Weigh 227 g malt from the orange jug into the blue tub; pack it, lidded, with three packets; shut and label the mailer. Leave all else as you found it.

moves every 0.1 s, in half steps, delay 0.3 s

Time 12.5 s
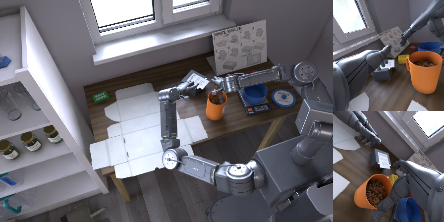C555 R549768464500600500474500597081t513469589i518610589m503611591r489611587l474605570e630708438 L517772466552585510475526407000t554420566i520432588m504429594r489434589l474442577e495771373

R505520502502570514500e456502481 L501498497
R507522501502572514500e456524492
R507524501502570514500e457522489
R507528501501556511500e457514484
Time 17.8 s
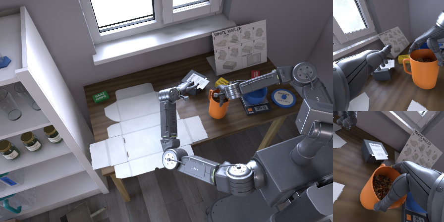C555 R555782467487599499493500600081t513486600i518595600m503593604r489597598l476590584e632711440 L517772466552585510475526407000t554420566i520432588m504429594r489434589l474442577e494771373

R528498513502432499500
R528498513502432499500
R529500515501434502500t497522504i499488504r500498501
R529500515501434502500
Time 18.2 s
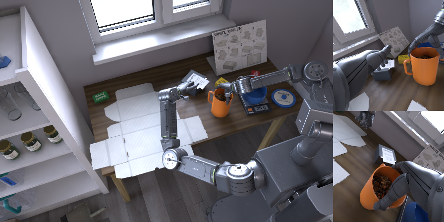C555 R559781468488599493455501589081t515487601i518595600m503593605r489595599l476589585e647715445 L517771466552585510475526407000t554420566i520432588m504429594r489434589l474442577e494771373

R527500516501434502500
R527498516501434502500t495521503m501484502r500498501
R525502515501442502500
R518508511501456502500e514542507
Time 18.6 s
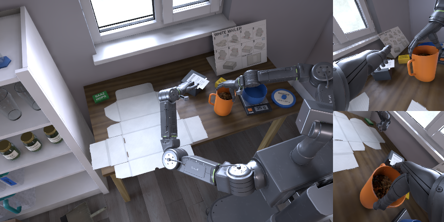C555 R564781470492599489424501565081t515487601i519595600m503593605r490594600l476589585e657719446 L517772466552585510475526407000t554420566i520432588m504429594r489434589l474442577e494771373

R514512507501472502500t494519503m501482502r500496502e504526505
hold
Rr501494502
Rt492519503r501493502
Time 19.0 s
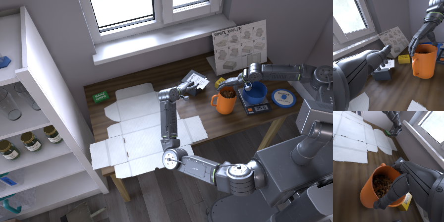C555 R567781473495599488407500538081t516488602i519596600m503594604r489594600l476589585e662726448 L518771466552585510475526407000t554420566i520432588m504429594r489434589l474442577e494771373

hold
Rt491518503
hold
R502500499500500500500
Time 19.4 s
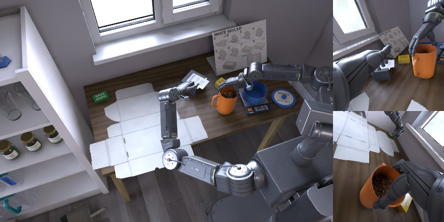C555 R568781473495599488406500534081t516487602i519596600m504594605r490593600l476589585e662727448 L517771465552585510475526407000t554420566i520432588m504429594r489434589l474442577e495771373

Rt491519503i499488504m501483502r501493503
hold
Rt493519503i499489504r501491503
R501498497t494518503r501489503
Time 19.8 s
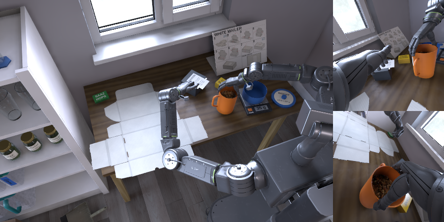C555 R568781473495599488406500534081t513486601i519595600m504593605r490592601l476589585e662727448 L517772465552585510475526407000t554420566i520432588m504429594r489434589l474442577e495771373

hold
Rt495518503i498490503r501488503
hold
Rt496516503i498492503m501487502r501490503
Rt498506502i500497502m500494501r500496501 L511506504501490484500e500512491
Rt500499500i500501500m500500499r500501500 L522516510500476462500e506532480
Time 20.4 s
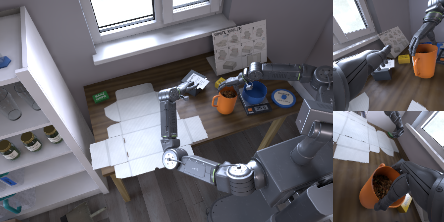C555 R568781473495599488406500534081t512486601i519595600m504593605r490592601l476589585e662727448 L517772466552585510475526407000t554420566i520432588m504429594r489434589l474442577e494771373

Rt499499499m500501499r500501499l500501499 L533526513499466445500
Rt499499499i500500499m500501499r500502499l500502498 L538528515500460438500
Rt498499499i500501499m500502499r501502499l500503498 L542530514501458436500
R504498498t499497498i500504497m500504497r501505497l500506496 L544532515500458434500
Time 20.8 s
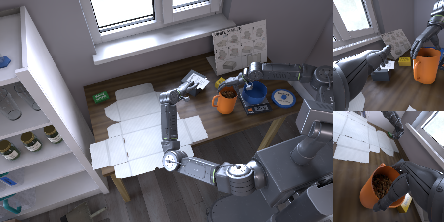C555 R568781473495599488406500534081t514484601i519598599m504595604r489594601l476589585e662727448 L520773467561578514486528405000t554420566i520432588m504429594r489434589l474442577e494773371

R504480500t501490494i499512491m500508493r500508494l500508493 L544532515500458434500
R505456502498500501500t500485486i499511491m500514488r500515489l498511490 L543532516500458434500
R528440509500504500500t499489491i499508494 L544532515500458434500
R560436516503508501500t499496496r500507494 L546532514500458434500
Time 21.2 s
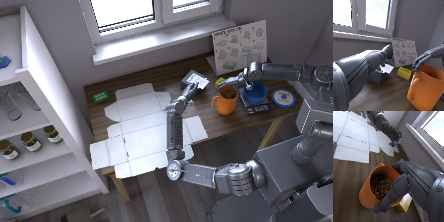C555 R568781473495599488406500534081t513481599i519600597m504598602r490597598l476595581e662726448 L527778471580551532520527406000t554420566i520432588m504429594r489434589l474442577e499784365

R600460524505514502500t500499499r500502497l499503496e585482478 L546530514500460438500
R627490531507518501500r500501499l499503496 L546524514500464443500
R642516535509520500500 L533516509501474460500
R647526537509522500500
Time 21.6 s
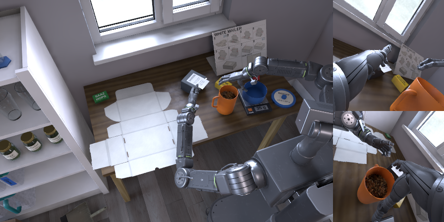C555 R574772475495599489407499537081t512469590i518611590m504611591r490610589l475603573e666724446 L534782474583518553551513415000t554420566i520432588m504429594r489434589l474442577e508796359

R647530537509522500500e608526452 L504502500
R645530536509522500500e601526447 L500500500499498498500
R645530536509522500500e591528444 L499500498
R645530536510522502500e585532441
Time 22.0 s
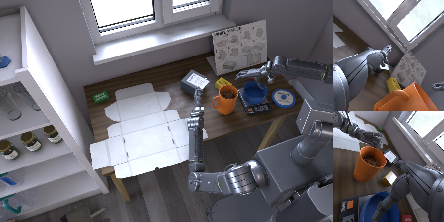C555 R598774482492600495412496548081t513469589i518611590m504611591r490611588l474604571e685725441 L539785476577500564564501423000t554420566i520432588m504429594r489434589l474442577e523806358

R645530536509522500500e574530441
R645530536509522500500
R642528535509522500500
R639528534509520500500 L499498498
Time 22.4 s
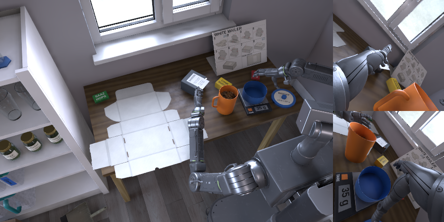C555 R623779489491600501420492559081t513469589i518611590m504611591r490611588l474604571e703730431 L539785476576500564564500424000t554420566i520432588m504429594r489434589l474442577e524807358

R619522528507518501500
R592518523506514499500
R555510514504510500500
R527504505
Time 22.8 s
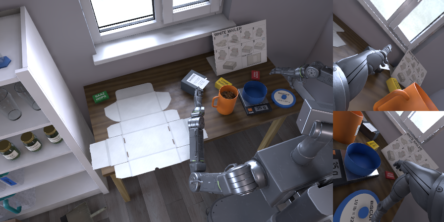C555 R647784495490599507428488568081t513469589i518611590m504611591r490611588l474604571e714735420 L539785476576500564564500424000t554420566i520432588m504429594r489434589l474442577e524807358

hold
hold
hold
hold
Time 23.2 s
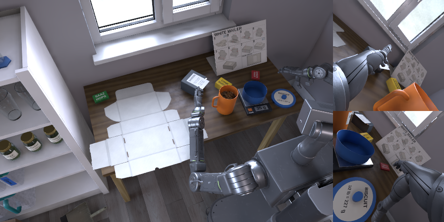C555 R657786498490599510431486571081t513469589i518611590m504611591r490611588l474604571e717737416 L539785476576500564564500424000t554420566i520432588m504429594r489434589l474442577e524807358

hold
R497498497
R495498498 L497498497
R495498498
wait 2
R498498496
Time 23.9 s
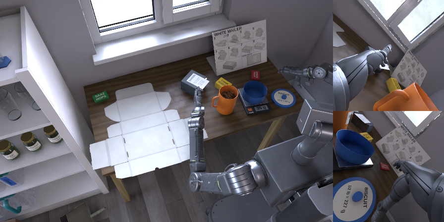C555 R657786498490599510432486572081t513469589i518611590m504611591r490611588l474604571e717737416 L539785476576500564564500424000t554420566i520432588m504429594r489434589l474442577e524807358

hold
L501500497
L516514492500498500500
L539530489500496500500
L551538485502494499500
L552534484502494499500
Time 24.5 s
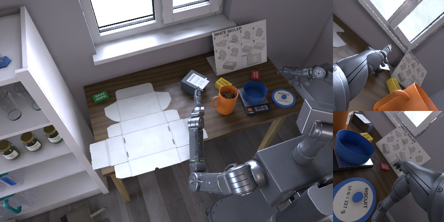C555 R656786498490599510432486572081t513469589i518611590m504611591r490611588l474604571e717737416 L539785476576500565565500424000t554420566i520432588m504429594r489434589l474442577e523807358

L546524485
L541514488500498500500
L536506488
L536502488
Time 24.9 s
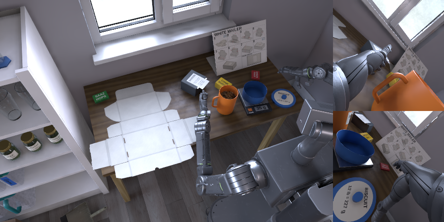C555 R656786498490599510432486572081t513469589i518611590m504611591r490611588l474604571e717737416 L547791474574500567567500426000t554420566i520432588m504429594r489434589l474442577e532811356

L536500488
L534500488
L524498491
hold
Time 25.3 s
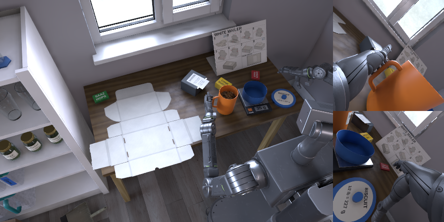C555 R656786498490599510432486572081t513469589i518611590m504611591r490611588l474604571e717737416 L554792473574500567567500426000t554420566i520432588m504429594r489434589l474442577e539813354

hold
hold
Li499504498m500505498r500504498l500503498
Li499511494m500512493r501512493l501509494
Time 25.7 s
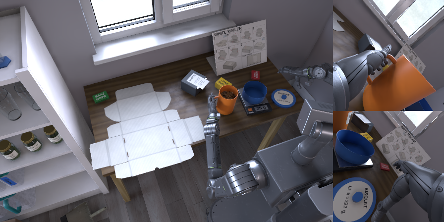C555 R656786498490599510432486572081t513469589i518611590m504611591r490611588l474604571e717737416 L558792472574500567567500426000t554420566i520432588m504429594r489434589l474442577e544814353

Li499511494m500512493
Li500510493m500511492r500510493l501508494
Li500508492m500509492r500509492l500500501
Li500507492m500508491r500508491
Li500506492m500507491r500506491
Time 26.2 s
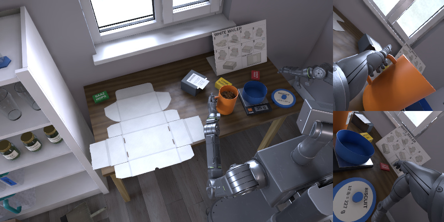C555 R656786498490599510432486572081t513469589i518611590m504611591r490611588l474604571e717737416 L558792472574500567567500426000t554420566i519443582m504441587r490445583l475450571e544814353

Li500505491m500506491r500505491
Li500505491m500506490r500505491
Li500505491m500506490r500505490
Li500505491m500505490r500505490
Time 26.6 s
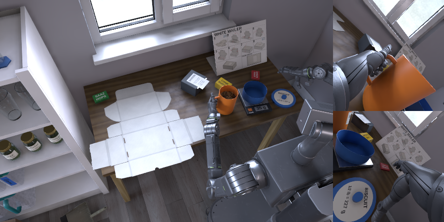C555 R656786498490599510432486572081t513469589i518611590m504611591r490611588l474604571e717737416 L558792472574500567567500426000t554420566i519452572m504451576r489454572l475450573e544814353

Li500503494r500503494l500502499
Lt499500500i500499500m500499500r501500500
Lt498499500i500500499m500500499r500499500l500502498
Lt497498500r500500499l500502498
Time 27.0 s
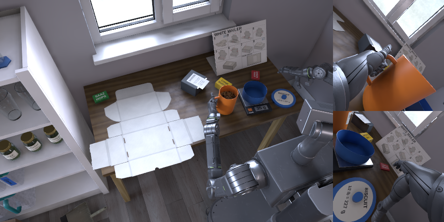C555 R656786498490599510432486572081t513469589i518611590m504611591r490611588l474604571e717737416 L558792472574500567567500426000t554420566i519458560m504458563r490460559l475450573e544814353

Lt496498500i500500499r500500499l500502498
Lt495498500i500500499m500500498r500500499l500502498
Lt497499500i500500499r500500499l501502498
Lt497499499i500500498m500500497r500500498
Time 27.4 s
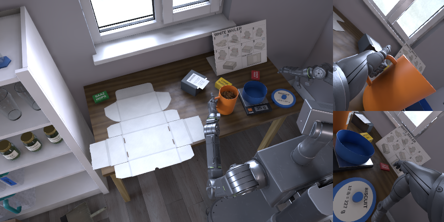C555 R656786498490599510432486572081t513469589i518611590m504611591r490611588l474604571e717737416 L558792472574500567567500426000t552418566i519458559m504458561r490460558l475452571e544814353

Lt497499499i500500498
hold
Ll500501498
hold
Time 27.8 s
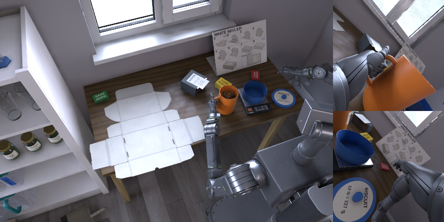C555 R656786498490599510432486572081t513469589i518611590m504611591r490611588l474604571e717737416 L558792472574500567567500426000t548417566i519458558m504458559r490460557l475454569e544814353

L499490498t499500500l500501498
L499466498i500500498m500500498r500500499e493498510
L499440498e482492519
L500422500i500500499m500500499l500501498e469488528
L500408509500504500500i500500499m500500499e450476545
L501394526500512500500r500500499e433462569
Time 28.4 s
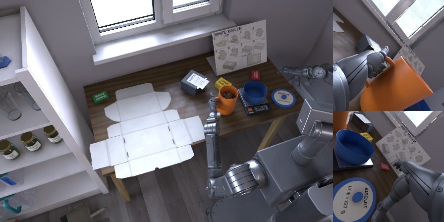C555 R656786498490599510432486572081t513469589i518611590m504611591r490611588l474604571e717737416 L558789472574500567567500426000t545416565i519458556m504458557r490460556l475456566e544814354

L506390550501524502500l500501498e416438594
L511410581500538504500i500500498m500500498r500500498l500501499e397406614
L515436603500548504500l500501499e390376624
L509466615498552505500i500500498m500500498r500500498l500501499e419364626
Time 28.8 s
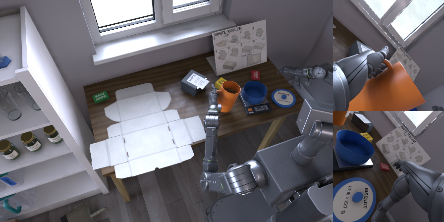C555 R656786498490599510432486572081t513469589i518611590m504611591r490611588l474604571e717737416 L559774475577500564564500423000t545416565i519459556m504459556r490460555l475456564e537811360

L506486608501546511500i501500498m500500498e473380616
L518500576503534525500r500500498e508414589
L536508540507520539500i500500498m500500498l500501499e516444559
L549510510509510549500r500500498e502460532
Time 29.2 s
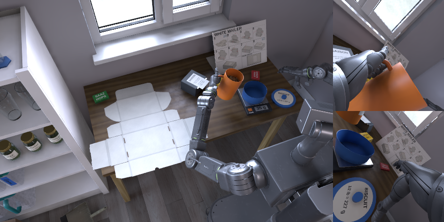C555 R656787498490599510432486572081t513469589i518611590m504611591r490611588l474604571e717737416 L563765492592504540540501408000t545416565i519460554m504459554r490460553l475457563e520793380

L551506496510504555500i500500498m500499498e491464519
L548498489511500557500m500499498r500500498l500501499e490468516
L547490487511498557500i500500498e493466519
L547486487510500555500m500499498
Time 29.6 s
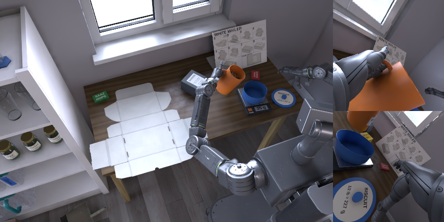C555 R656786498490599510432486572081t513469589i518611590m504611591r490611588l474604571e717738416 L569767499593524529527513404000t545416565i519460553m504460552r490460551l475458562e521781392

L541486490507500548500i500500498r499500498l500501499
L527488492505500531500m500499498
Lm500499498
L502494495500500504500i500500498m500499498r500500498l500501499
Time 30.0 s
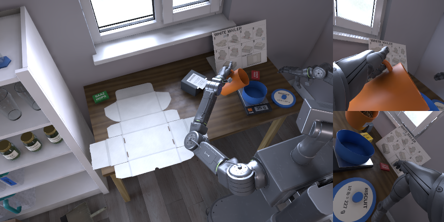C555 R656786498490599510432486572081t513469589i518611590m504611591r490611588l474604571e717737416 L577768498580551531520526406000t545416565i519461552m504460551r490461550l475458561e519776395

L498496496499500503500m500499498
L498496496m500499498
Li500499498m500499498r500499498l500500499
Lm500499498
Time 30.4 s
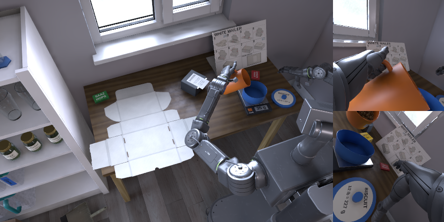C555 R656786498490599510432486572081t513469589i518611590m504611591r490611588l474604571e717737416 L579767497575558532518530406000t545416565i519462551m504461549r489462549l475459560e520774396

Lm500499498
Li501499498m500499498l500500499
Lm500499498r500499498
Lm500499498
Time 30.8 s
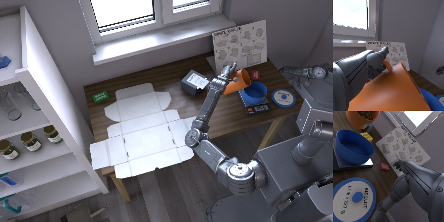C555 R656786498490599510432486572081t513469589i518611590m504611591r490611588l474604571e717737416 L579767497575558532518530406000t545416565i519462549m504462547r489462548l475460559e520773396

Li500499498m500499498l500500499
Lm500499498r500499498
hold
Ll500500499
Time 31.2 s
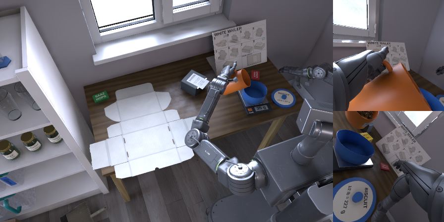C555 R656786498490599510432486572081t513469589i518611590m504611591r490611588l474604571e717737416 L579767497575558532518530406000t545416565i519462548m504462546r490462547l475460559e520774396

Lr500499498
hold
Ll500500499
Lr500499498
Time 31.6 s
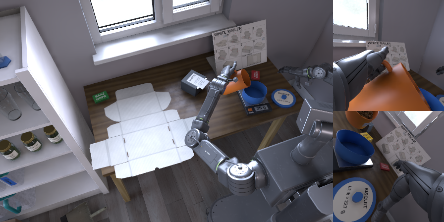C555 R656786498490599510432486572081t513469589i518611590m504611591r490611588l474604571e717737416 L579767497575558532518530406000t545416565i519462547m504463545r490463546l475459557e520774396

hold
Ll500500499
Lr500499498
hold
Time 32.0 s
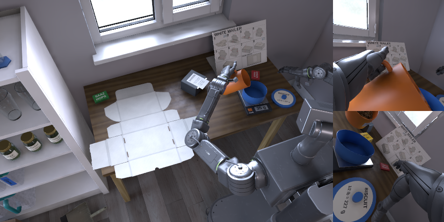C555 R656786498490599510432486572081t513469589i518611590m504611591r490611588l474604571e717737416 L579767497575558532518530406000t545416565i519462547m504463545r490463545l475459556e520774396

Ll500500499
Lr500499498
hold
Ll500500499
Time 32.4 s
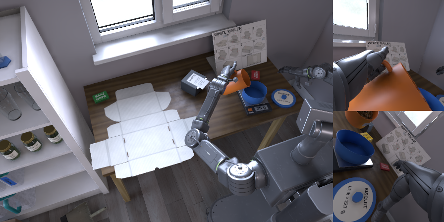C555 R656786498490599510432486572081t513469589i518611590m504611591r490611588l474604571e717737416 L579767497575558532518530406000t545416565i519462547m504463545r490463544l475459556e520774396

hold
Lr500499498
Ll500500499
hold
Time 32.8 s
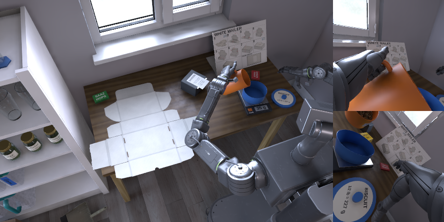C555 R656786498490599510432486572081t513469589i518611590m504611591r490611588l474604571e717737416 L579767497575558532518530406000t545416565i519462547m504463545r490464544l475459554e520774396

hold
Ll500500499
hold
L500494496502500504500
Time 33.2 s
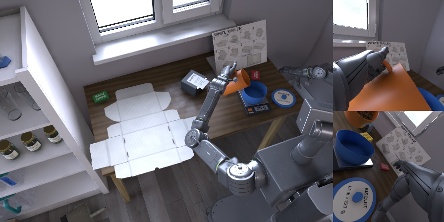C555 R656786498490599510432486572081t513469589i518611590m504611591r490611588l474604571e717737416 L579767497575558532518530406000t545416565i519462547m504463545r490464543l475459553e520774396

L507494497508496512500l500500499
L514492498517494518500
L521492497523490525500
L522492496526490528500r499499498l500500499
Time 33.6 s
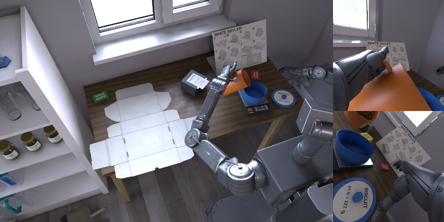C555 R656786498490599510432486572081t513469589i518611590m504611591r490611588l474604571e717737416 L579767497574558533518530406000t545416565i519462547m504463545r490464543l475459553e520774396

L525490497525490530500
L527490496523492531500
L530492493518494534500r500499498
L532492492514498535500l500500499
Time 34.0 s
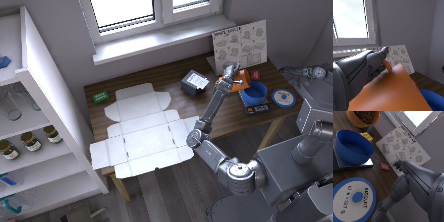C555 R656786498490599510432486572081t513469589i518611590m504611591r490611588l474604571e717737416 L582767498564563545517545412000t545416565i519462547m504463545r490464542l475460552e522776396

L533492491511498537500
L531490490508500536500r500499498
L520492491505500524500
L508494494502500514500l500500499
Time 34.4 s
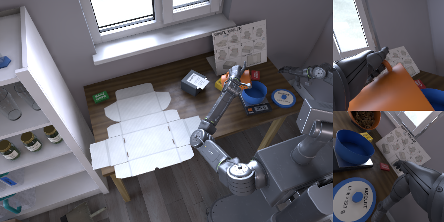C555 R656786498490599510432486572081t513469589i518611590m504611591r490611588l474604571e717737416 L587766498549569553510557418000t545416565i519462547m504463544r489464541l475460552e526777398

hold
Lr500499498
hold
hold
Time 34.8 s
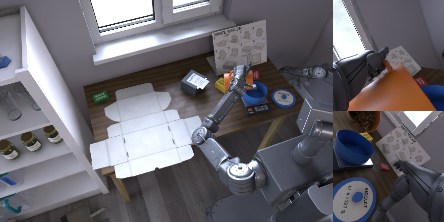C555 R656786498490599510432486572081t513469589i518611590m504611591r490611588l474604571e717737416 L590766497540573556502560420000t545416565i519462547m504463544r489464541l476461551e528775399

hold
hold
hold
hold
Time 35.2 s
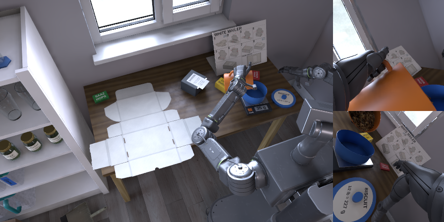C555 R656786498490599510432486572081t513469589i518611590m504611591r490611588l474604571e717737416 L590766497539573556502560420000t545416565i519462547m504463544r489465540l476461551e528775400

hold
hold
hold
L507494497517506512500
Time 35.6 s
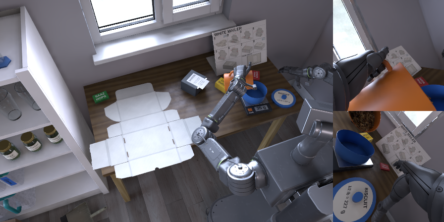C555 R656786498490599510432486572081t513469589i518611590m504611591r490611588l474604571e717737416 L590766497540573556502560420000t545416565i519462547m504463544r489465540l476461551e528775400

L515492500532510521500
L523492498532510527500
L524492495522506527500l500500499
L523494494510502526500
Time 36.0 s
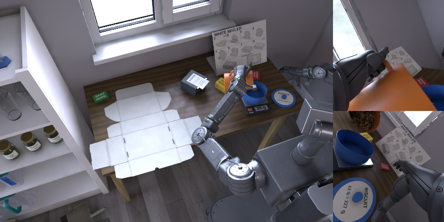C555 R656786498490599510432486572081t513469589i518611590m504611591r490611588l474604571e717737416 L591766498538571559499564423000t545416565i519462547m504463544r489465540l476461551e528775399

L520494491506500523500
L518492492503500521500
L516494492502500519500l500499498
L515494493501500517500e505482511
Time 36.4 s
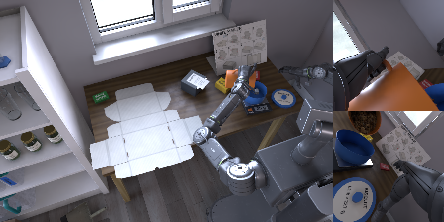C555 R656786498490599510432486572081t513469589i518611590m504611591r490611588l474604571e717737416 L595765498530569566486572432000t545416565i519462547m504463544r489465540l476462551e530776400

L510494493502500514500e504486509
L510494493502500514500e504486509
L508494494501500513500l499500499e503488507
L508496494501500513500e503488507
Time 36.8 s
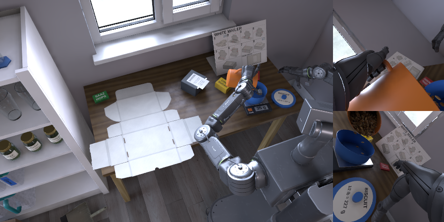C555 R656786498490599510432486572081t513469589i518611590m504611591r490611588l474604571e717737416 L598765497523570568479571433000t545416565i519462547m504463544r489465540l476462551e531774401

L506496495501500511500e503488507
L506496495502500508500l500499498e503490505
L505496496502500508500e502492504
L505496496502500508500e504492505
